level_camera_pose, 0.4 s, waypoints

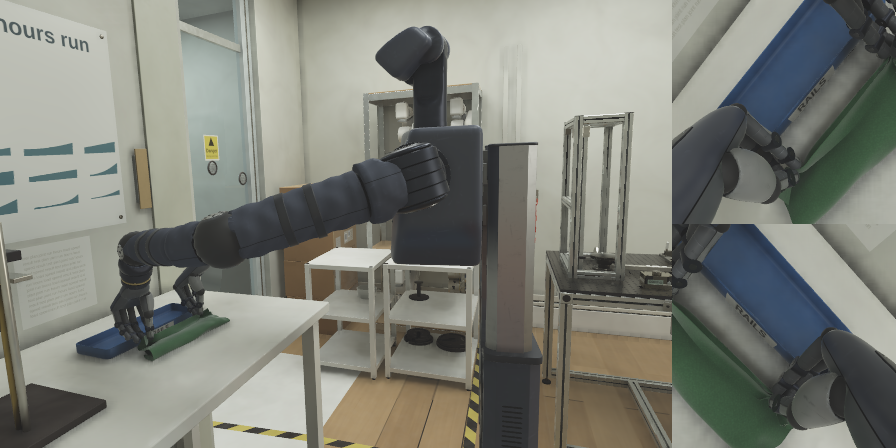R -387 380 1118, 23 97 -11, -96 24 15, 0, tips 14 37 125, 17 50 125, 4 47 126, -13 47 122, -28 49 110. L -449 380 966, 23 97 -11, 72 -24 -65, 0, tips 15 -39 125, 23 -49 125, 3 -46 125, -13 -47 122, -28 -49 109. Base. Camera 421, -1 14 99, 100 4 0
R403595530523597489404524515000t500500500i500500500m500500500r500500500l500500500 L388595492523597489572476435000t500500500i500500500m500500500r500500500l500500500 B500500500

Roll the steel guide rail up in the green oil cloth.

R402595531513599494402513515000t503523491i502486494m500494497 L388595492513599494574486434000t503476490i496514494m501505497
